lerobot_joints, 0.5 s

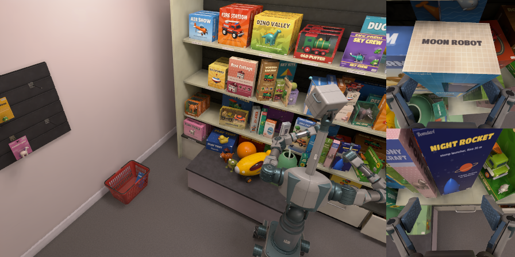R joints 78 59 -48 126 42 -90 -120, 599 -300 864, 75 -12 -65, -15 -99 1, 96. L joints 106 0 -69 64 39 -71 -131, 767 -94 943, 80 -19 -57, -24 -97 -1, 96. Torso joints 144. Base. Camera -1153 246 2153, 74 32 -59, 39 -92 0
{"right_j1.pos": 77.9, "right_j2.pos": 58.8, "right_j3.pos": -47.6, "right_j4.pos": 125.9, "right_j5.pos": 42.0, "right_j6.pos": -90.3, "right_j7.pos": -120.1, "right_grip.pos": 100, "left_j1.pos": 106.1, "left_j2.pos": 0.1, "left_j3.pos": -68.6, "left_j4.pos": 64.5, "left_j5.pos": 39.0, "left_j6.pos": -71.0, "left_j7.pos": -131.4, "left_grip.pos": 100, "t1.pos": 144.2, "forward.pos": 0.0, "left.pos": 0.0, "turn_left.pos": 0.0}

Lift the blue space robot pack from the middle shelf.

{"right_j1.pos": 77.9, "right_j2.pos": 58.9, "right_j3.pos": -47.6, "right_j4.pos": 125.9, "right_j5.pos": 42.0, "right_j6.pos": -90.3, "right_j7.pos": -120.1, "right_grip.pos": 100, "left_j1.pos": 106.1, "left_j2.pos": 0.2, "left_j3.pos": -68.6, "left_j4.pos": 64.6, "left_j5.pos": 39.0, "left_j6.pos": -71.1, "left_j7.pos": -131.4, "left_grip.pos": 91, "t1.pos": 144.3, "forward.pos": 0.0, "left.pos": 0.0, "turn_left.pos": 0.0}
